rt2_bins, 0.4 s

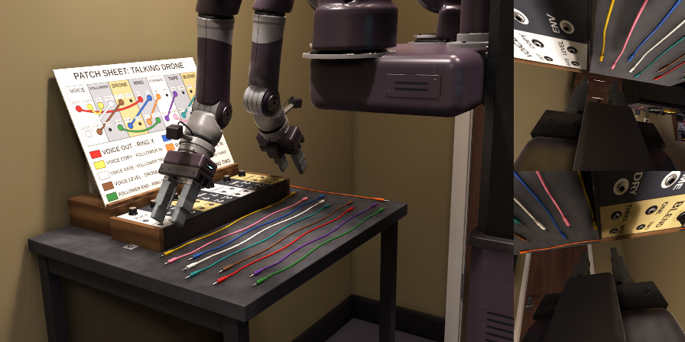R 434 -228 76, 6 -61 -79, 100 8 1, 41. L 416 215 74, -1 62 -79, -100 -1 1, 40. Base. Camera -342 953 409, 58 -78 -24, -80 -59 -3

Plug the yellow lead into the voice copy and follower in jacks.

0 128 120 127 162 130 127 245 127 138 128 128 119 130 241 128 128 128
